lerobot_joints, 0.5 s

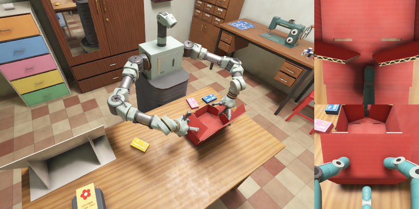R joints 88 47 -88 83 -68 76 -149, 552 -143 101, -3 77 -64, 88 -28 -38, 66, tips 0 -42 147, 35 21 146, -35 21 147. L joints 76 40 -74 95 -122 98 -125, 539 158 13, 6 -31 -95, -85 -51 11, 133, tips 0 108 131, 95 -57 129, -3 4 143. Torso joints 223. Base. Camera 942 -611 876, -59 37 -71, 53 85 1
{"right_j1.pos": 87.7, "right_j2.pos": 46.7, "right_j3.pos": -88.5, "right_j4.pos": 82.5, "right_j5.pos": -68.1, "right_j6.pos": 76.2, "right_j7.pos": -149.1, "right_grip.pos": 47, "right_thumb_x.pos": 0.0, "right_thumb_y.pos": -41.6, "right_thumb_z.pos": 147.1, "right_index_x.pos": 35.2, "right_index_y.pos": 20.9, "right_index_z.pos": 146.2, "right_middle_x.pos": -35.4, "right_middle_y.pos": 20.7, "right_middle_z.pos": 146.6, "left_j1.pos": 76.3, "left_j2.pos": 40.4, "left_j3.pos": -73.7, "left_j4.pos": 95.1, "left_j5.pos": -121.8, "left_j6.pos": 98.1, "left_j7.pos": -125.4, "left_grip.pos": 94, "left_thumb_x.pos": 0.0, "left_thumb_y.pos": 107.5, "left_thumb_z.pos": 131.1, "left_index_x.pos": 95.1, "left_index_y.pos": -57.5, "left_index_z.pos": 128.7, "left_middle_x.pos": -3.3, "left_middle_y.pos": 4.1, "left_middle_z.pos": 143.1, "t1.pos": 223.0, "forward.pos": 0.0, "left.pos": 0.0, "turn_left.pos": 0.0}

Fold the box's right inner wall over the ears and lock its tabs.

{"right_j1.pos": 98.7, "right_j2.pos": 38.8, "right_j3.pos": -99.3, "right_j4.pos": 86.2, "right_j5.pos": -84.5, "right_j6.pos": 80.0, "right_j7.pos": -133.7, "right_grip.pos": 47, "right_thumb_x.pos": 0.0, "right_thumb_y.pos": -41.6, "right_thumb_z.pos": 146.1, "right_index_x.pos": 35.7, "right_index_y.pos": 20.4, "right_index_z.pos": 146.3, "right_middle_x.pos": -35.2, "right_middle_y.pos": 20.5, "right_middle_z.pos": 146.9, "left_j1.pos": 75.9, "left_j2.pos": 40.2, "left_j3.pos": -74.2, "left_j4.pos": 95.3, "left_j5.pos": -122.4, "left_j6.pos": 97.7, "left_j7.pos": -125.5, "left_grip.pos": 98, "left_thumb_x.pos": 0.0, "left_thumb_y.pos": 106.7, "left_thumb_z.pos": 132.0, "left_index_x.pos": 98.3, "left_index_y.pos": -55.6, "left_index_z.pos": 126.5, "left_middle_x.pos": -16.8, "left_middle_y.pos": -3.3, "left_middle_z.pos": 150.7, "t1.pos": 222.8, "forward.pos": 0.0, "left.pos": 0.0, "turn_left.pos": 0.0}
